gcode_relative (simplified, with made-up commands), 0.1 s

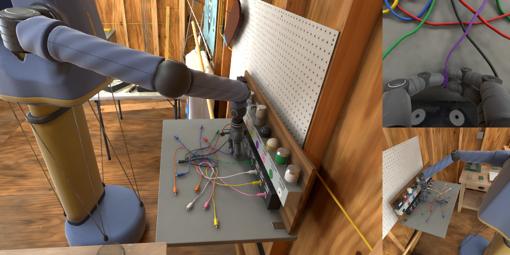R 842 77 12, 4 3 -100, -31 95 2, 5, tips 0 -17 159, 15 9 161, -15 13 160. Base. Camera 874 -969 837, -21 81 -54, 97 26 1

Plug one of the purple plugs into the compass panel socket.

G91 G1 X-0.2 Y-0.1 Z-0.9 A0.0 B0.0 C0.0 S0.0
M100 (thumb) 0.0 -5.0 4.0
M100 (index) 0.0 5.0 3.0
M100 (middle) 0.0 4.0 2.0
